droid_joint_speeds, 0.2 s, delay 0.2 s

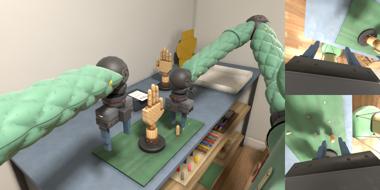R joints -39 123 46 141 -73 72 -13, 485 -245 77, -1 0 -100, -99 10 1, 38. L joints 124 44 -100 128 -63 87 -98, 534 102 206, 0 0 -100, 0 -100 0, 81. Torso joints 456. Camera 180 493 603, 50 -75 -44, -84 -54 -3

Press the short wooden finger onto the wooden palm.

[-0.05, 0.03, -0.05, 0.01, -0.09, -0.07, 0.04, 0.66, 0.00, 0.00, 0.00, 0.00, 0.00, 0.00, 0.00, 0.26, 0.000]
